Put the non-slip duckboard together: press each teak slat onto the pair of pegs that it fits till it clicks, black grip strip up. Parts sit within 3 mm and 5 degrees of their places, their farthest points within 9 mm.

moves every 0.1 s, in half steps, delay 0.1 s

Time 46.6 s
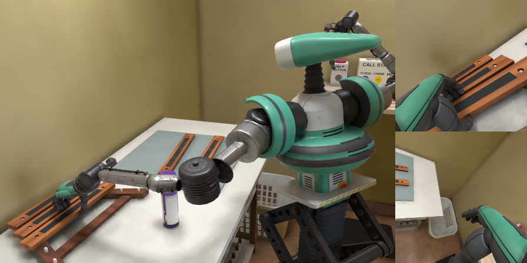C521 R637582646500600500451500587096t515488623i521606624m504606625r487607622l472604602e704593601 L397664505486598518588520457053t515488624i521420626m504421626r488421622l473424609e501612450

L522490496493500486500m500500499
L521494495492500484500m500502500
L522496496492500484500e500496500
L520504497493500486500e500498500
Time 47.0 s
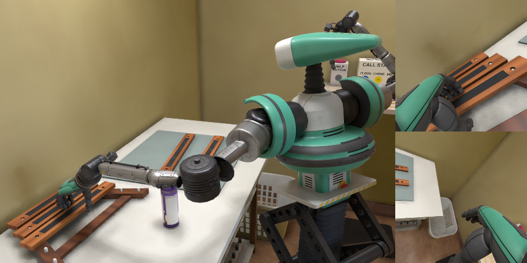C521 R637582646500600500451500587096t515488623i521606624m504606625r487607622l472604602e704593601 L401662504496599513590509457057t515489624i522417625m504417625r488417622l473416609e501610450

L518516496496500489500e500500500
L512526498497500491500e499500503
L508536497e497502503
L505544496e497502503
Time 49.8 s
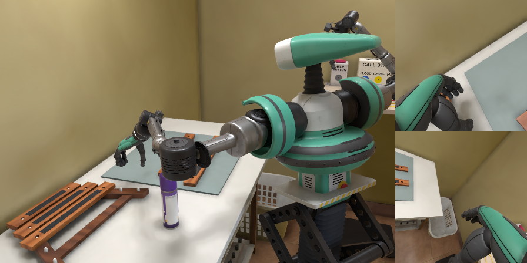C521 R637581646500600500451500587096t515488623i521606624m504606625r487607622l472604602e703593601 L439651561502600509594501466058t515490624i521416626m504417626r488416622l472414609e487603464

L560502604500494500500
L560500604500494500500
L560500604502494499500
L560500604500496500500e472476612
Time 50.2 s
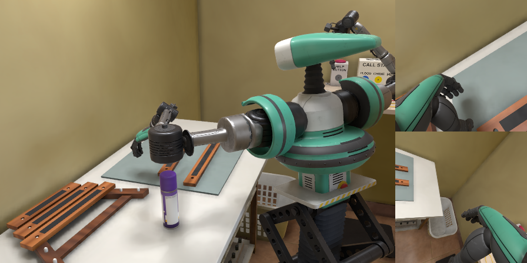C521 R637581646500600500451500587096t515488623i521606624m504606625r487607622l472604602e703593601 L451651582502600509595501470058t515490624i521417626m504417626r488416622l472414609e478600481

L558502604500496500500
L558500604500496500500
L562506603500494500500
L560510604e509490622
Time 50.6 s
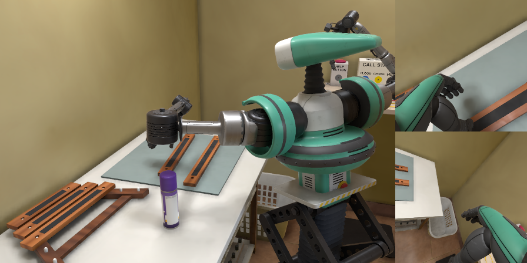C521 R637582646500600500451500587096t515488623i521606624m504606625r487607622l472604602e704593601 L463651603501600509596501473058t515490624i521416626m504417626r488416622l472414609e473596504

L559516600500496500500e518494617
L550524588503496501500e523502600
L542530570503496501500e522512581
L525532540e516514550
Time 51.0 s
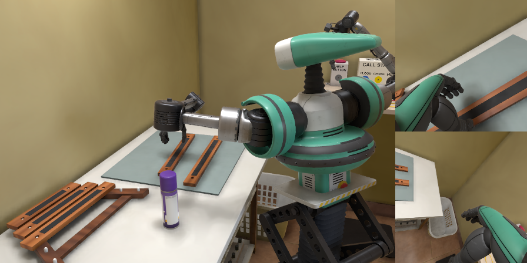C521 R637581647500600500451500587096t515488623i521606624m504606625r487607622l472604602e704593601 L474655622500600510597502476058t515490624i521416626m504417626r488416622l472414609e476595527

L510528516e508510523
L501514502
L499508498500500500500
hold
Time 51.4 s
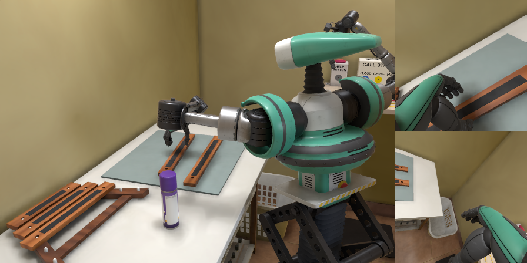C521 R637581646500600500451500587096t515488623i521606624m504606625r487607622l472604602e704593601 L476660626500599510597502477058t515490624i521416626m504417626r488416622l472414609e478596533

hold
L500498500
hold
hold
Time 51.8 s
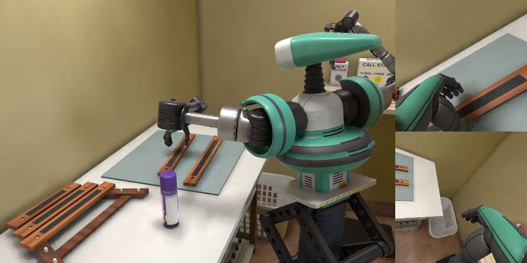C521 R637582646500600500451500587096t515488623i521606624m504606625r487607622l472604602e704593601 L476660626500600510597502477058t515490624i521416626m504417626r488416622l472414609e479597533

L499496498
hold
L500498500
hold
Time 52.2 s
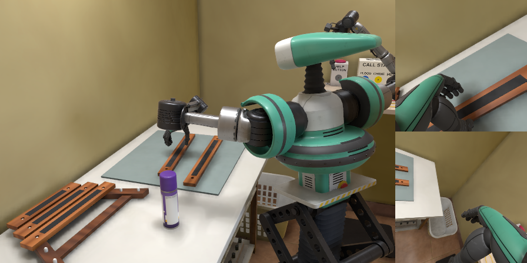C521 R637582646500600500451500587096t515488623i521606624m504606625r487607622l472604602e704593601 L476660626500599510597502477058t515490624i521416626m504417626r488416622l472414609e478596533

hold
L499512498
L499528498
L499542498
L500548500499502498500t500496501i500502500m500503500r500503500l500502500
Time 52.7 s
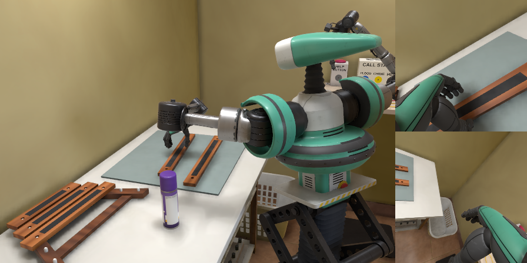C521 R637582646500600500451500587096t515488623i521606624m504606625r487607622l472604602e704593601 L476662626500600510597502477058t515490624i521416626m504417626r488416622l472414609e478597533

L500540500t500494501i500505500m500505500r500505500l500504500
L500526500t500495500m500505500l500504500
L500510500t500496500i500505500m500505500r500505500l500504500
Lt500496500i500505500m500506500r500505500l500504500
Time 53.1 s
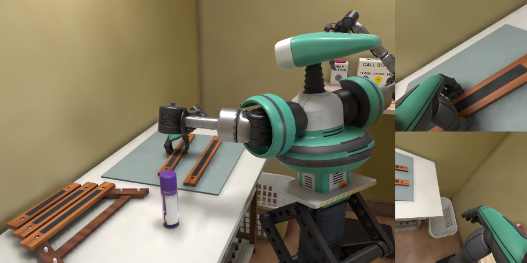C521 R637582646500600500451500587096t515488623i521606624m504606625r487607622l472604602e704593601 L476670626501600510597502476050t515485625i521420626m504421626r488420622l473418609e479601534

Lt500496500i500506500r500505500l500504500
Lt500499500i500501500m500501500r500506500l500505500
Lt501492498i500503499m500501499l500505500
Lt501484497i500505499m500502499r500502500
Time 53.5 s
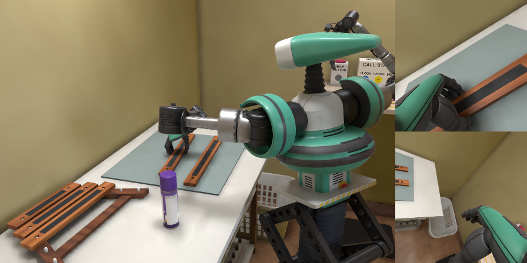C521 R637582646500600500451500587096t515488623i521606624m504606625r487607622l472604602e704593601 L476670626501600510597502476046t515486625i521424626m504424626r488425622l472424609e479601534

Lt501480497i500508499m500504499r500502499
Lt501482497
Lt500482497i500510499m500506499l500502500
Li500510498
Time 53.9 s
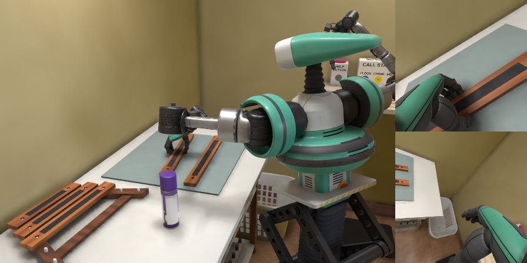C521 R637582646500600500451500587096t515488623i521606624m504606625r487607622l472604602e704593601 L476670626501600510597502476044t516483624i521424626m504424625r488424622l472427609e479601534

hold
L500502500
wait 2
L500488500
L499468496
L490440484503500501500e490472478
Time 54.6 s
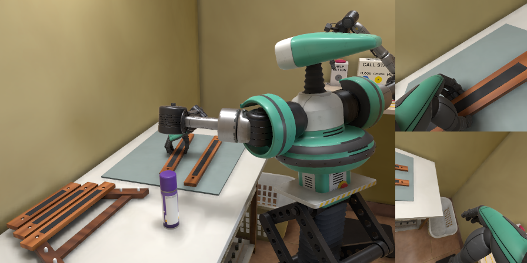C521 R637582646500600500451500587096t515488623i521606624m504606625r487607622l472604602e704593601 L476669626501600509597502476044t516483624i521424625m504424625r488425622l472428609e479601534

L481422464
L466426436501504504500
L457440414501506504500
L447462400501506504500
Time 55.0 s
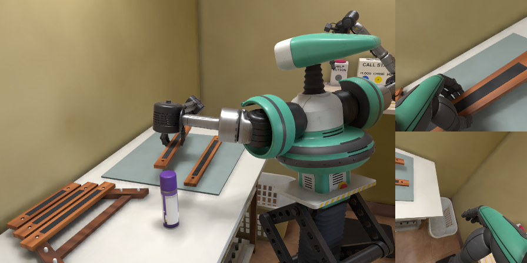C521 R637582647500600500451500587096t515488623i521606624m504606625r487607622l472604602e703594601 L472657619500599511597503475044t516483624i521424625m504424625r488425622l472428609e476596525

L446474396501504504500e491500378
L445484394499506504500e501504377
L445490394499506504500t499482497m500505499
L445496394501506504500
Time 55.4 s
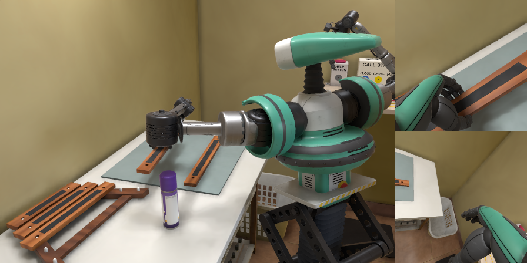C521 R637581646500600500451500587096t515488623i521606624m504606625r487607622l472604602e704593601 L460651596497599512595506471044t516483624i521424625m504424625r488425622l472428609e473596501

L445498394501504504500
L445498394501504504500
L445498394501506504500
L445498392502506506500e559524398
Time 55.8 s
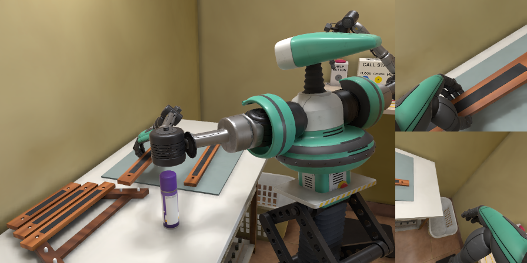C521 R637582646500600500451500587096t515488623i521606624m504606625r487607622l472604602e704593601 L449651575495599513594509467044t515483625i521424625m504424625r488425622l472428609e479600477

L445498392500506506500e565526407
L445498394499504504500e565526420
L445498394501504504500e566520430
L445498394501504504500e565516439
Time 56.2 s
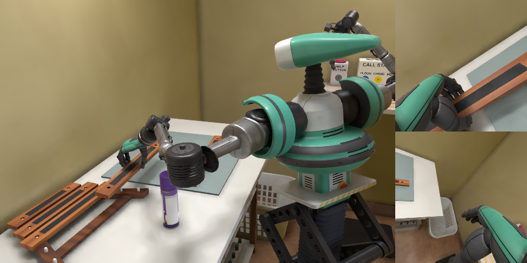C521 R637581646500600500451500587096t515488623i521606624m504606625r487607622l472604602e704593601 L439651556492599514592512464044t515483625i521424625m504424625r488425622l472428609e491605458

L445498392502506506500e562510448
L445498392502506506500e555508459
L445500392502506506500e551506465
L445502394499506504500e543504472
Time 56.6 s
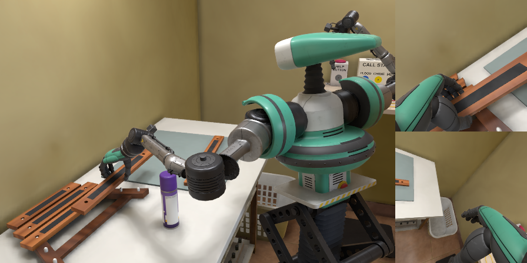C521 R637582646500600500451500587096t515488623i521606624m504606625r487607622l472604602e704593601 L427651532490598516590516460044t515483625i521424625m504424625r488425622l472428609e504608447

L445504394499504504500e535504479
L445510394502504506500e525506487
L447514398502504506500e520512491
L454524412499504504500
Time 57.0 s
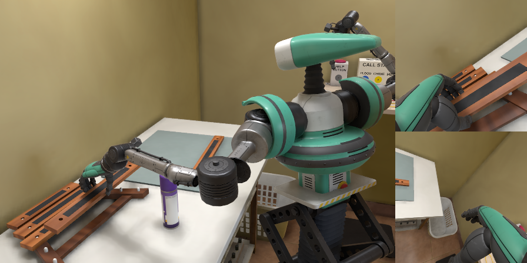C521 R637582646500600500451500587096t515488623i521606624m504606625r487607622l472604602e704593601 L417653513488598517589518458044t515483625i521424625m504424625r488425622l472428609e511609442

L465532432499504504500
L481534460
L494528483
L499516498
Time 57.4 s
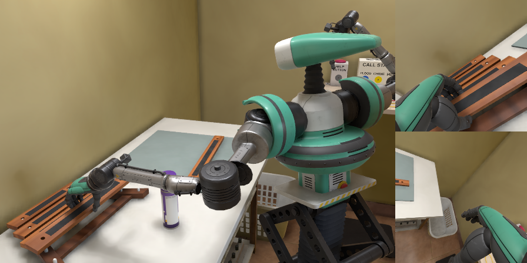C521 R637581646500600500451500587096t515488623i521606624m504606625r487607622l472604602e704593601 L409659499486597518587521455044t515483625i521424625m504424625r488425622l472428609e513611442

hold
hold
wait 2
L501502504
L501508504499498498500
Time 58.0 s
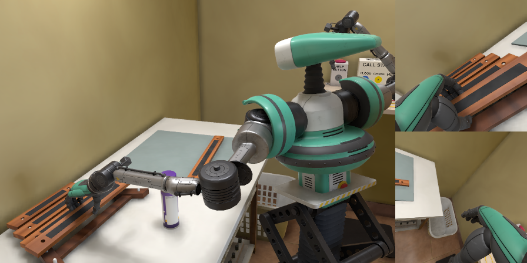C521 R637581646500600500451500587096t515488623i521606624m504606625r487607622l472604602e704593601 L409661499486597517587521455044t515483625i521424625m504424625r488425622l472428609e513611442

L503514503
L503516501
L502514499
L500510500
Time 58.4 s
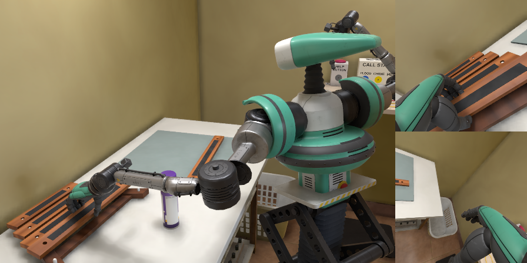C521 R637582646500600500451500587096t515488623i521606624m504606625r487607622l472604602e704593601 L410663499487598517588520456044t515483625i521424625m504424625r488425622l472428609e512611442

L500508500
hold
hold
hold
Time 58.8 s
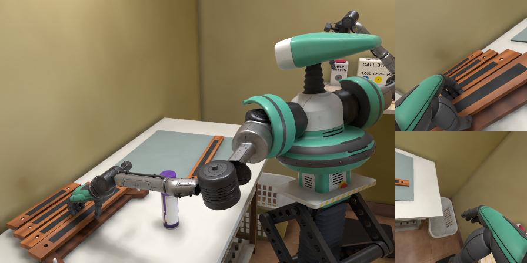C521 R637581646500600500451500587096t515488623i521606624m504606625r487607622l472604602e704593601 L410665499487598517588520456044t515483624i521424625m504424626r488425622l472428609e512611442

L500502500t500491499i500505500m500503500r500501500
Lt500499500i500500501m500501500r500500501
Lt500501500i500499500m500499500r500499500l500499500
Lt500502500i500499499m500498500r500499499l500498500
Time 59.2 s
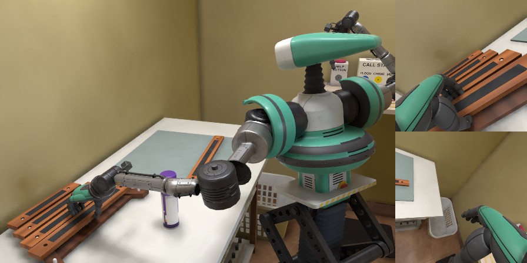C521 R637582646500600500451500587096t515488623i521606624m504606625r487607622l472604602e704593601 L410665499487598517588520456045t515484625i521423626m504424626r487423622l472428609e512611442

L504494499499500498500t500502500i500499499m500497500r500498499l500497500
L508486497497498497500t500503500i500498500m500496500r500497500l500496500
L514482497495498493500t500505500i500495500m500494500r500494500l500492500
L520484497496498489500t500503500i500497500r500496500l501493500
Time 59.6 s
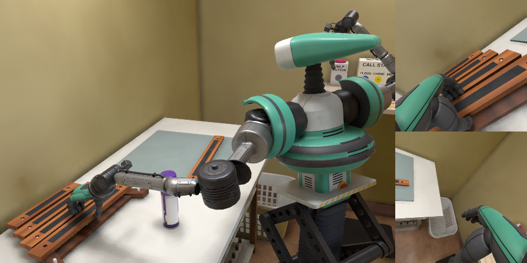C521 R637582646500600500451500587096t515488623i521606624m504606625r487607622l472604602e704593601 L410664499488598516588518456050t515486625i521421625m504421626r487421622l472425609e512611442

L521488495495500485500m500498500l500493500
L521492495493500486500l500495500
L522496496493500486500
L522502496495498485500
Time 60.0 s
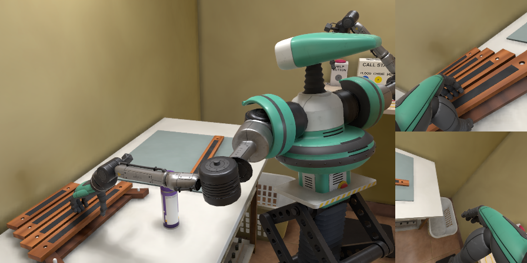C521 R637582646500600500451500587096t515488623i521606624m504606625r487607622l472604602e704593601 L414662498495599513589510456057t515489625i521418625m504417626r487417622l473417610e512608442

L518514496496498489500e500500500
L511526496497500492500e495508504
Re500500500 L508534497498500494500
L506542498
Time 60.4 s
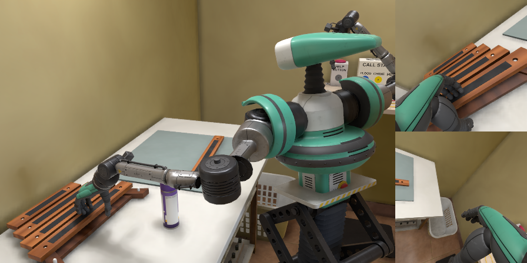C521 R637582646500600500451500587096t515488623i521606624m504606625r487607622l472604602e703593601 L418663497502600509590502457057t515489625i521418625m504417625r487417622l472415610e512607442

L503544497
L505546496m501503503
hold
Lm501503504
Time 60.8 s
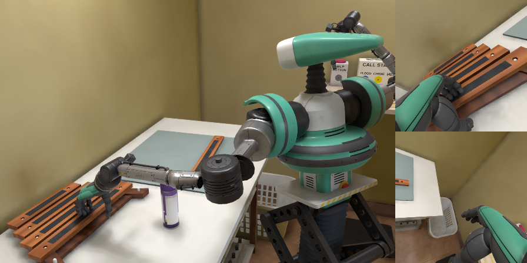C521 R638582646500600500451500587096t515488623i521606624m504606625r487607622l472604602e704593601 L418664497499599510590505457057t515489625i521418625m503416623r487418621l472415610e513607441

hold
Li499499501m501503505
Lr500499501
L505536496i499498501m501502505r500498501l500499500
L503522497i499497500r500499500
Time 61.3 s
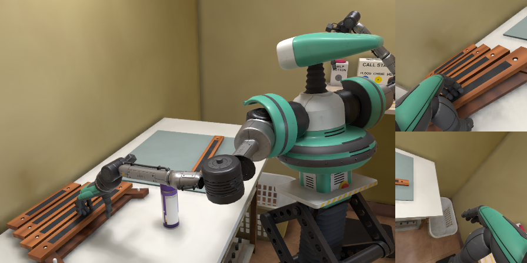C521 R638582646500600500451500587096t515488623i521606624m504606625r487607622l472604602e704593601 L418664497498599510590506457057t515489625i521418626m504416624r487417622l472415610e513607441

L507500502m501502505e494496502
L512470509i500500499e496496501
L526452531e498492501
L544444559499498496500m500501499e505484496
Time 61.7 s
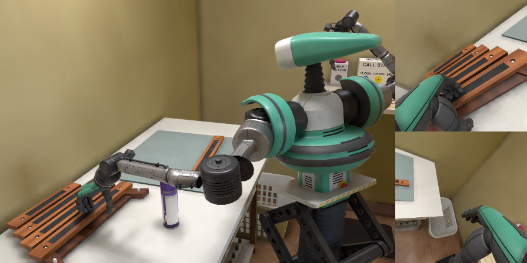C521 R637581646500600500451500587096t515488623i521606624m504606625r487607622l472604602e704593601 L420660498503600509590501457057t515489625i520416625m505417629r487416622l472414609e513607441

L566454583m500499497e505484496
L573468593499498498500e501490497
L574486595501498497500
L573492597502496499500
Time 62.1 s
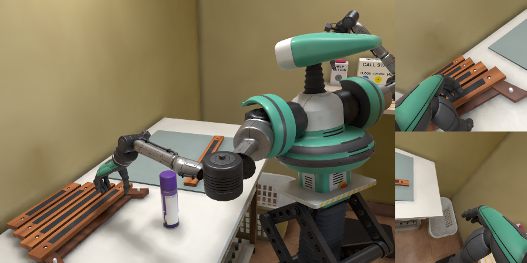C521 R637581646500600500451500587096t515488623i521606624m504606625r487607622l472604602e704593601 L433652514504600508591500459057t515489625i520417625m505417626r487416622l472414609e514604440

L575496597
L577498598500496500500e463498522
L577500596e453502529
L575500597502496499500e445500537
